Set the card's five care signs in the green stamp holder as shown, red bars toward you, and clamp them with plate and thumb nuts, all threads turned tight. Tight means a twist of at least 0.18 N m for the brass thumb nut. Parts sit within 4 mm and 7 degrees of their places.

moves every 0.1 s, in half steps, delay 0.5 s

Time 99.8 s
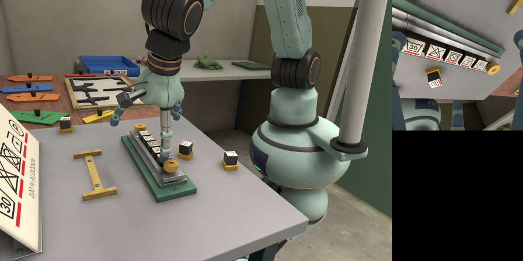C523 R482558383485595527458469585142t500423648i571541646m429541646e538458425

R489502470t500489496
R474502474t500492497
R467502484
R468500496t500501500
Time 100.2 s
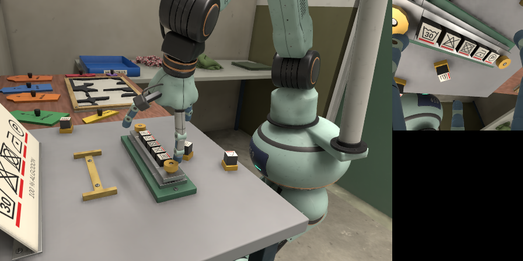C523 R488558382485595528457468584142t500425649i571541646m429541646e541456425

R470500506t500504502
R478500514t500506503
R487498521t500508503
R500498524t500509504
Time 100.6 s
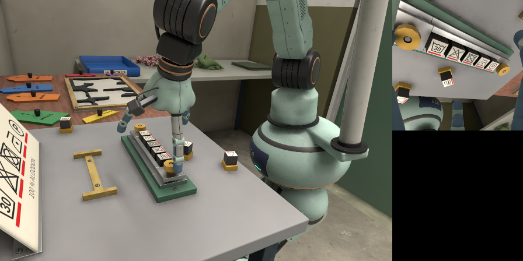C523 R485559376485595528456469584142t500411644i571541646m429541646e539458422

R511498526t500509504
R526498524t500507503
R536500517t500503501
R539502505
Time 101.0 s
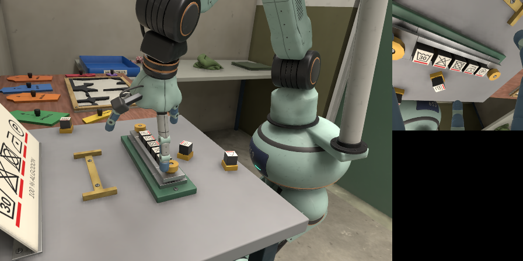C523 R480558378486595527457469585142t500411644i571541646m429541646e537460421

R534504494t500497499
R525504483t500494498
R514504477t500491497
R501504473t500490496
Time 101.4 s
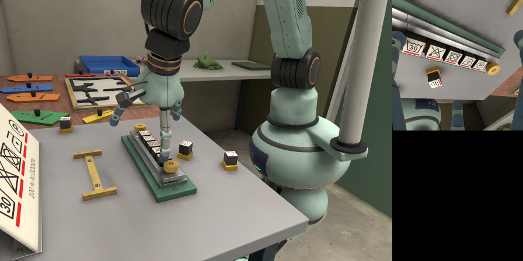C523 R482558383485595527458469585142t500423649i571541646m429541646e538458425

R490504472t500489496
R475504472t500489496
R463504481t500494498
R463502494t500499500
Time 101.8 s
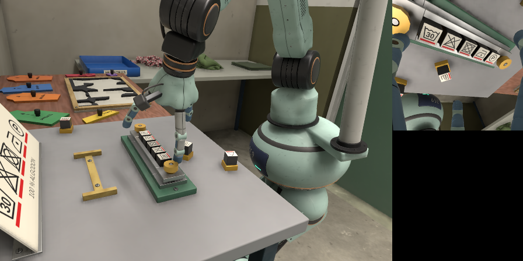C523 R488558381485595528457469585142t500426649i571541646m429541646e541456425

R470498506t500503501
R478496514t500506502
R485498520t500507503
R494498522t500508503
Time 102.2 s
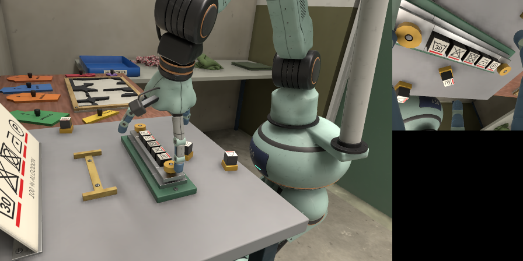C523 R486559376486595528456469584142t500412644i571541646m429541646e539458422

R503498518t500509503
Rt500508503
R506500504
R503500503
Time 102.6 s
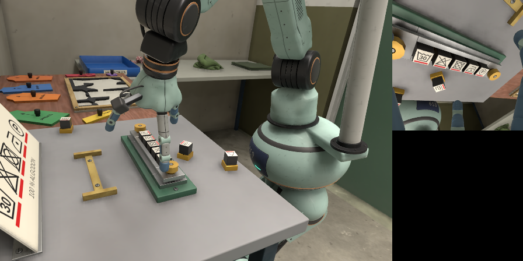C523 R480558378486595527457469585142t500411643i571541646m429541646e537460421

Rt500501501
Rt500502500i496498500m503498500
R502496499501494497500t500510499i489494500m511494500
R504490498501488497500i490494500m510494500
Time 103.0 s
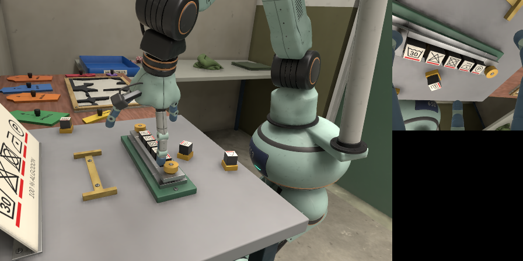C523 R479558380485595527458469585142t500420647i571541646m429541646e537459423

R503486497503474492500t500508499i490495500m510494500
R504486494504454485500t500506500i490494500m510494500
R505490491507436480500t500505500i490494500m510494500
R507496491508424477500t500505500i490494500m510494500
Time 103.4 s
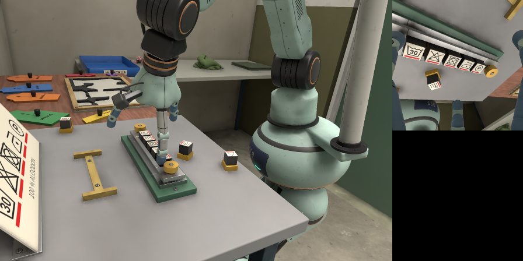C523 R480558381486595527457469585141t500423648i568539647m431540647e537459424

R508500488507414475500t500506500i490494500m510494500
R508500488505412476500t500508500i490494500m510494500
R509500490505412476500t500509500i490494500m510494500
R509500490505412476500t500509500i490494500m510494500
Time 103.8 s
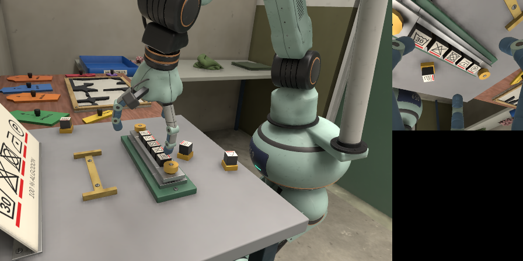C523 R480555380486596526434471570112t500434647i555532647m446531647e538458424

R508500488506412478500t500508500i489494500m511494500
R508500488506412478500t500508500i489494500m511494500
R509500490504412479500t500511500i489494500m511494500
R509500490504410479500t500512500i491495500m509495500
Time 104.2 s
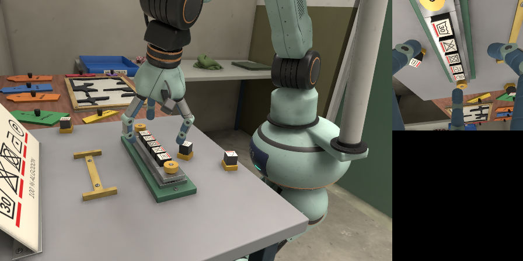C523 R482555377487597522402484514088t500443647i543524647m458524647e538458424

R507500491503410481500t500512500i495497500m505497500
R508500488504410483500t500513500i497498500m503498500
R508500488502410484500t500503499i496498499m504498499
R508500488502408484500t500511496i484491493m516491493
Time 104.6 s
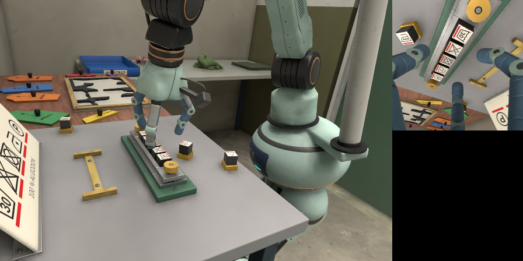C523 R484555375490598519413501451061t500453647i530517647m470517647e539457425

R507500491502410484500t500503499i497498499m503498499
R509500490500408485500t500511497i490494495m510494495
R508500488501410487500t500498502i507504503m493504503
R508500488501408487500t500499502i507504503m492504503
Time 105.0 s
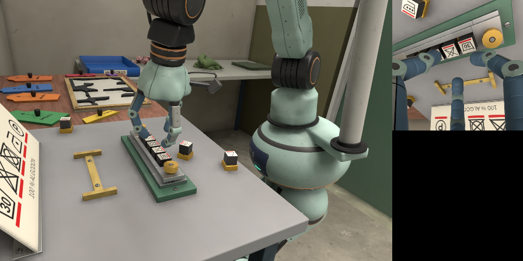C523 R486555372492599515464511408040t500469647i523513647m477513647e539457425

R508500488500408489500
R509500490498410490500
R509500490498408490500
R509500490498408490500
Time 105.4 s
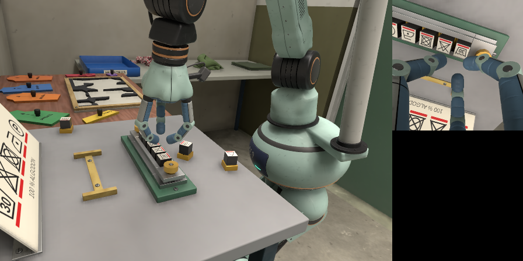C523 R488555370494599511531512406020t500477644i513508643m487508643e539457425

R509500490497408493500
R509500490497408493500
R507504491498410494500
R506512489496410495500
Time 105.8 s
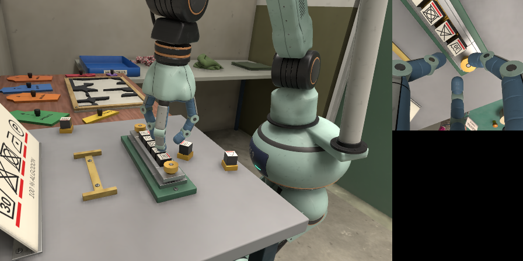C523 R489555367496600507584507447034t500474647i521512647m478512647e540457425

R507526491496420495500
R508538492497434497500
R504532494497454499500
R501518497497476499500
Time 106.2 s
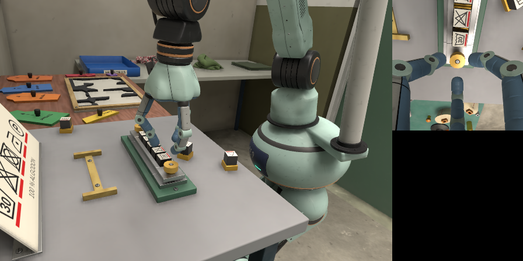C523 R491555365498600503599501512035t500474647i521512647m478512647e540456425

R500508500499490498500
hold
hold
hold
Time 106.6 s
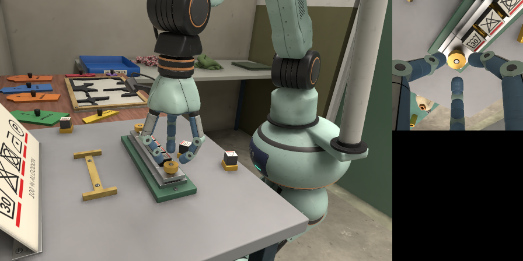C523 R493561363500600500578500562035t500474647i521512647m478512647e539458424

hold
R500506500t500502499i497499499m503499499
R501510502t500508497i490494496m510495496
R501508502t500504499i495497498m505498498
Rt500509497i490494495m511494495
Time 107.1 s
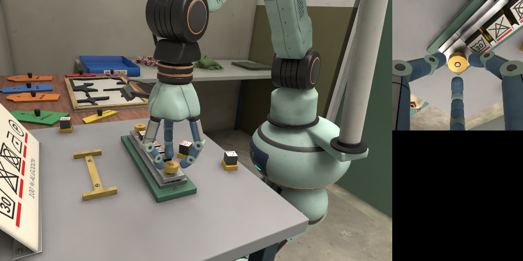C523 R493563362500600500573500568035t500474647i521512647m478512647e538458423

Rt500497502i505503503m496502503
Ri507504503m494503503
Ri502501503m498501503
Rt500505499i494496498m506497498
Rt500507497i491495496m509495496
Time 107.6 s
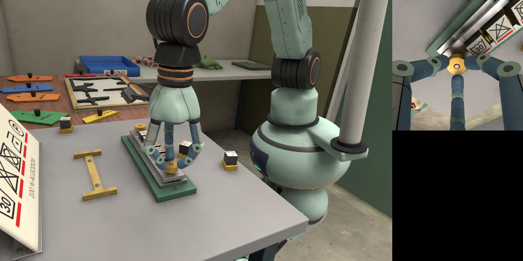C523 R493564363500600500573500568022t500480645i515509644m484509644e538459423

Rt500507498i493496497
R499500498498504501500t500504499i495497498m506497498
R499500498498526501500
R500500500500552500500m505496498
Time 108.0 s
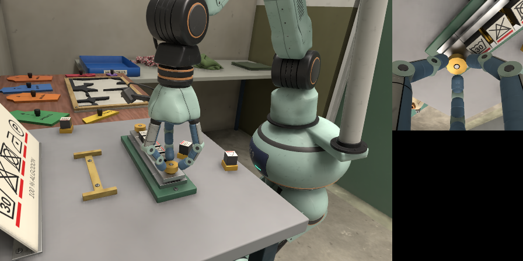C523 R493564363500600500573500568028t500477647i518511646m481511647e538459423

R500502500502580499500
R500502500502602499500
R500502500500610500500
R500502500500612500500
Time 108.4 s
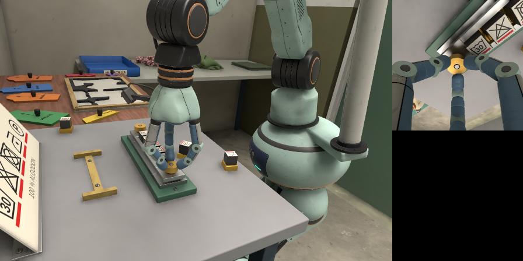C523 R493564362500600499574500567021t500481646i515509646m485510646e538459423

R500502500500610500500
R500502500500610500500
R498502501502614499500
R498502501502614499500
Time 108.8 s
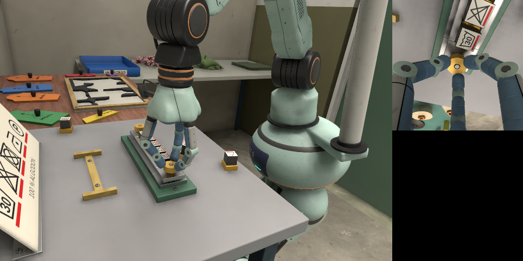C523 R493564362500600499598500518021t500481646i516509646m485510646e538459423

R500502500500610500500
R501502502500610500500i494498497m504495497
R501502502500612500500
R501502502500612500500
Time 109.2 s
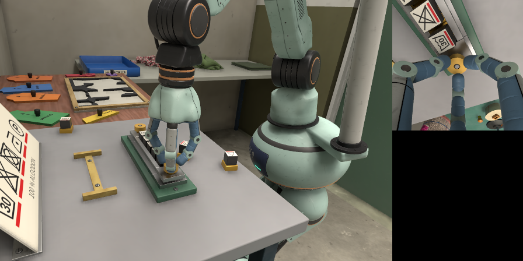C523 R493564362500600499580500440021t500481646i515509646m485510646e538458423

R501502502499610498500i495498498
R499502503499612498500
R501502502500612500500m506495497
R500502500500614500500i495497498m505495498
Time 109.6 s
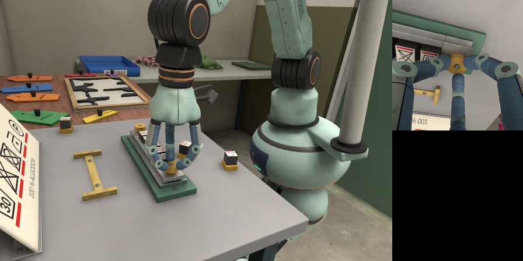C523 R493564362500600499508499400021t500481646i515509646m485510646e538459423

R500502500500614500500
R501502502499612498500
R501502502499612498500
R500502500500612500500
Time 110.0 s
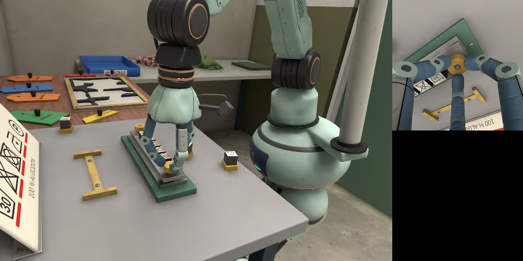C523 R493565362500600499432499426021t500481646i515510646m484510646e538459423

R502502499502612499500
R502502499500612500500
R502502499500612500500
R502502499500614500500
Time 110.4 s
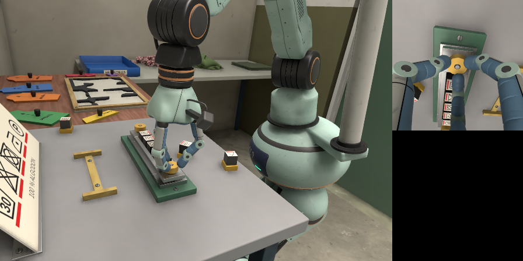C523 R493565362500600499400500501021t500481646i515509646m485510646e538459423

R500502500500612500500i492500497m502494498
R500502500500608500500
R499502498500594500500
R500504500500570500500t500503499i494499499m504497499
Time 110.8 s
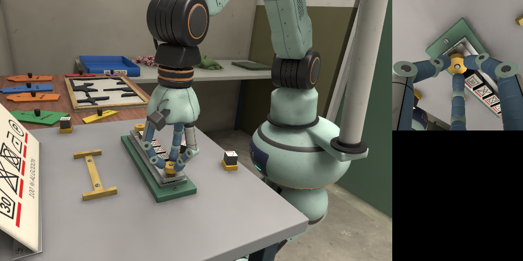C523 R493565362500600499433500574021t500481646i516508646m485510646e538459423

R501506497500540500500t500503499i495499499m504496498
Rt500504499i494498498m505495498
Rt500504498i493498497m505493497
Rt500504498i492497496m506492496
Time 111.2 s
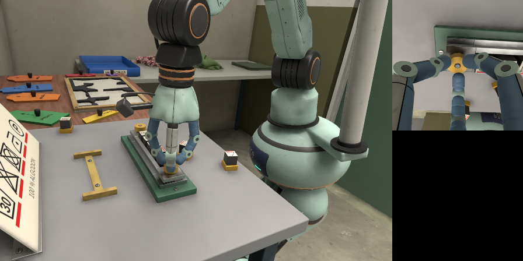C523 R493564362500600499509501600018t500482646i516506645m486509645e538459423

Ri491497496m507492496
R499504498500496500500t500500499i495499498m503495498
R499502498500490500500t500494501i502503500m496499500
R501498497500472500500t500491502i507506502m491502501
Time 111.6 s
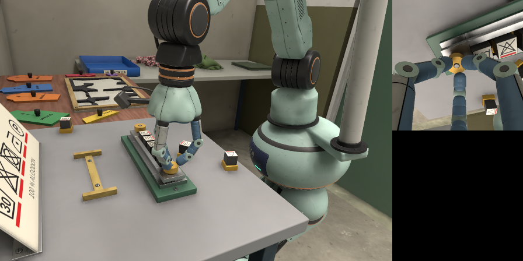C523 R493564363500600500541501591016t500484645i514506645m488511645e538459423

R501494497500450500500t500490503i508507503m490502502
R500496500500428500500i506504502
R498498501498410501500t500498501m497501501
R498500501497402499500
R500500500500406500500
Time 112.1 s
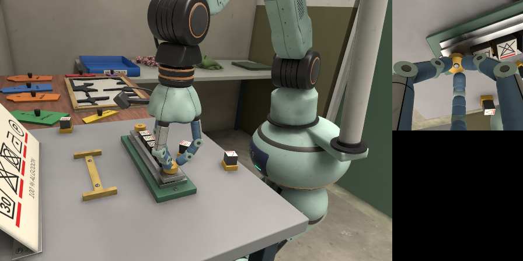C523 R493564363500600500536500593018t500482645i514507644m486510645e538459423

R500500500500420500500
R502500499500440500500
R500504500500466500500
R500510500
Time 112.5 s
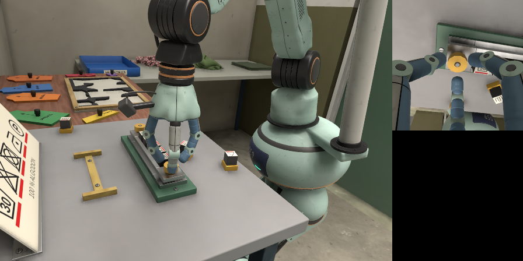C523 R493563362500600499480501598034t500475647i521512647m478512647e538458423

R500514500500498500500
R500514500
hold
hold
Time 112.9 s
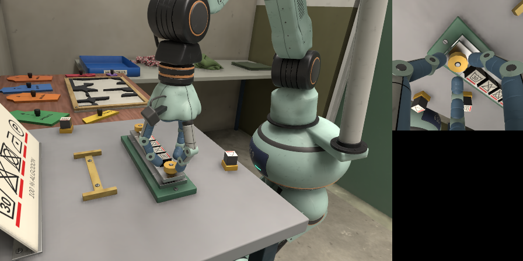C523 R493564362500600499433501575034t500475647i521512647m478512647e538458423

R500500500
hold
Rt500506500i495497500m505498500
hold
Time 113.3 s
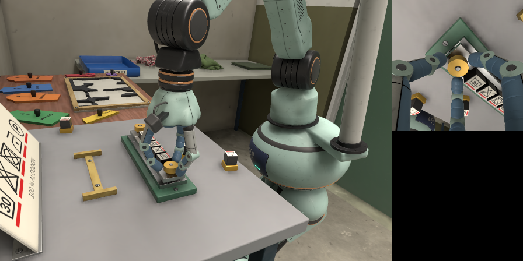C523 R493566362500600499431500573034t500475647i521512647m478512647e538459422

Rt500506500i495497500m505497500
Rt500501499i499500499m505497499
Rm505497500
Rt500509496i489494495m508495496
Rt500522490i475485485m522487486
Rt500527486i469482479m528484479
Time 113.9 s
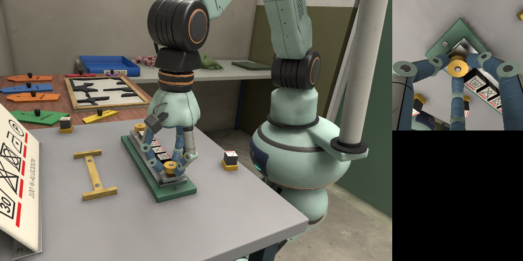C523 R493566362500600499432501573026t500479647i519511647m482511647e538459422

R500500500500502500500
R500498500500516500500
R500498500502528499500t500524487
R500498500502534499500m527483480
R500498500500536500500t500525486i467485478m528481478
R498498501498536501500t500528483i463484474m530478474
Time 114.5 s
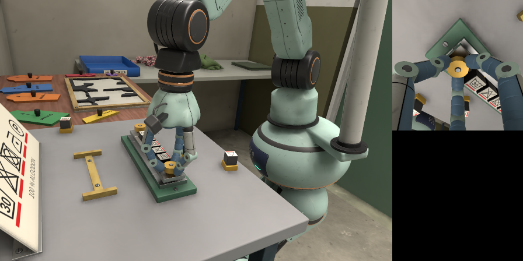C523 R493566362500600499432500573021t500482646i517509646m485509646e538459422

R497498499500536500500t500530481i459484469m532475470
R497496499500532500500t500532479i458484467m533474468
R497496499501528502500i457485467
R498496501501524502500m532473468
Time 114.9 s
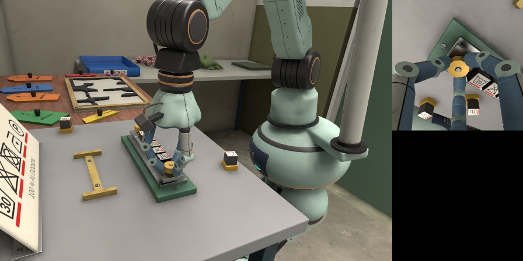C523 R493566362500600500448500585021t500482646i519506646m487511646e537460422

R498496501500520500500
R498496501500514500500i456486467m531472468
R498496501500510500500
R498496501500506500500
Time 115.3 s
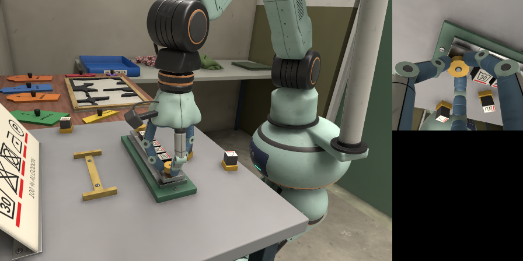C523 R493566362500600500470501595020t500483646i519506646m488512646e537459422

R498496501500506500500t501531480i455488466m531471467
R498496501500506500500
R498496501500506500500t501531480m530470467
R498496501500506500500t501531480i455489467
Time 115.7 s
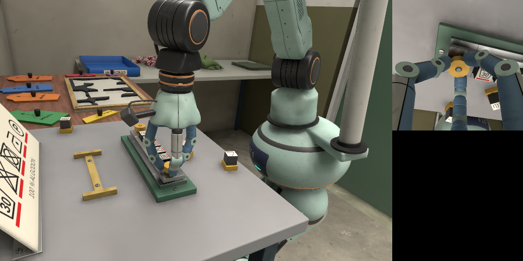C523 R493566362500600500482500598020t500483646i519506646m488512646e538459422

hold
R498496501500504500500
R498496501500506500500
Rt501531480i455489467m531469467
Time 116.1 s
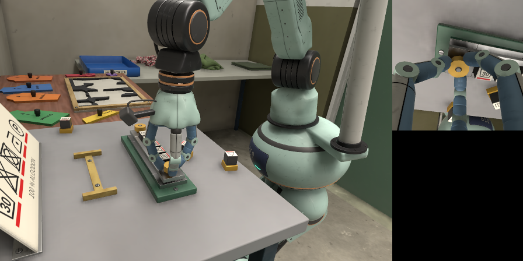C523 R493566362500600500485500599020t500483646i519506646m487512646e538459422

R498496501500504500500
R498496501500504500500
R498496501500504500500t501531480i457486466m530469466
R498498501500504500500t501531480
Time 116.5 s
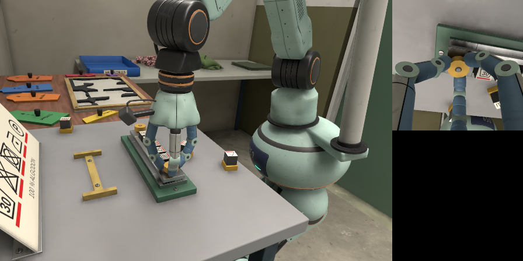C523 R493566362500600500487500599020t500483646i518507646m487511646e537459422

R498496501500506500500t501531480
Rt501531480
Rt501531480
R498498501500504500500t501531480m530468466
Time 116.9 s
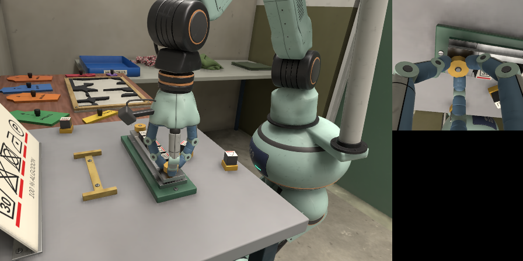C523 R493566362500600500489500599020t500483646i516510646m487511646e537459422

Rt501531480
Rt501531480i458485467
R500500500500500500500t501531480
Rt502531480
Rt502531480m530468466
Rt502531480
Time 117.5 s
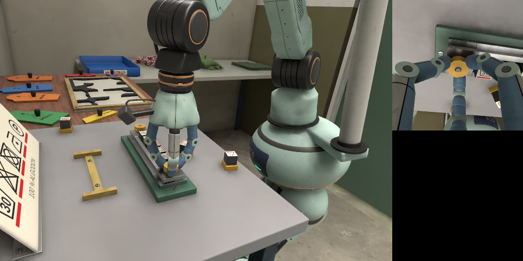C523 R493566362500600500491500600020t500483646i516510646m487511646e537459422

Rt502531480
Rt502530481i459484468m530469466
Rt501515493i479491489m518483487
Rt500499500i500500501m500500501
Rt500498500i501501500m498501500
Rt500496500i502503500m496501500
Rt500493499i505505499m491503499
Rt500493500i506505500m490502500
Ri506504499m493501500
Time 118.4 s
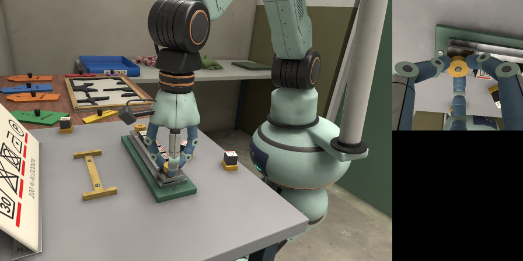C523 R493566362500600500489500599021t500482646i517510647m487511646e538459422

Ri505503500
R498500501500482500500i504503500m500499500
R498498501500454500500
R500498500499434498500i499500500
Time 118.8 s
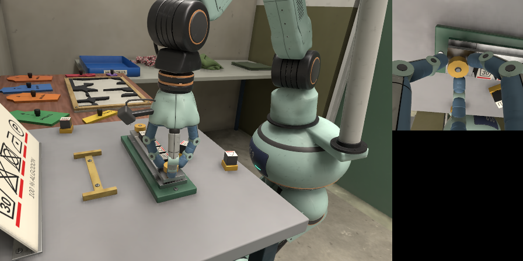C523 R493566362500600500490500600033t500475646i521512646m480514646e537459422

R500498500499428498500i497498500
R498498501500438500500
R500498500500456500500
R500500500500476500500
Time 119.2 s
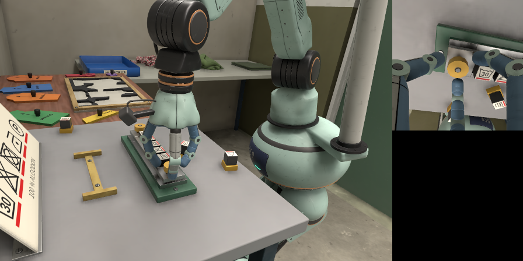C523 R493566362500600500480500598042t500472646i527516646m476514646e537460422

R500500500
R500500500500498500500
hold
Rt500501500m501500500
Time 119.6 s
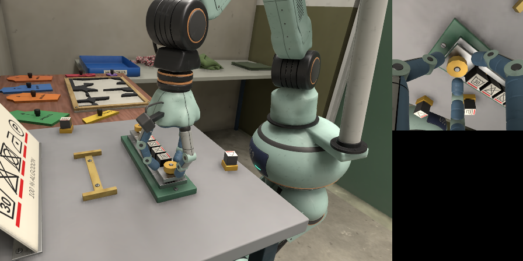C523 R493566362500600500438500578040t500472646i524514646m476514646e537459422

Rt500505500i497498500m504498500
hold
Rt500505500i497498500m504498500
Rt500505500i497498500m504498500
Rt500505500i497498500m504498500
Rt500505500i497498500m504498500
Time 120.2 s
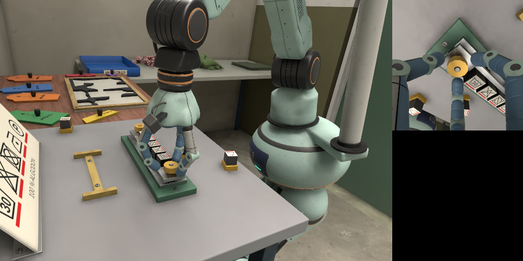C523 R493566362500600500432500574039t500472646i524514646m476514646e537459422

Rt500499500i497498501m499500500
Ri497498501m499500500
Ri496498500
Rt500511496i490495495m511493495
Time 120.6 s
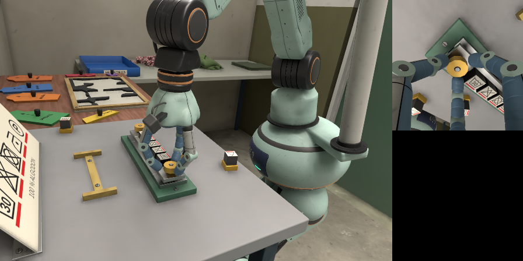C523 R493566362500600500432500574029t500479647i521512646m481511646e537459422

Rt500521491i479488487m523486487
Rt500523489i476486483m526485483
R501500502500510500500t500524487i473484480m529483480
R501500502500522500500
R500500500500530500500m527483481
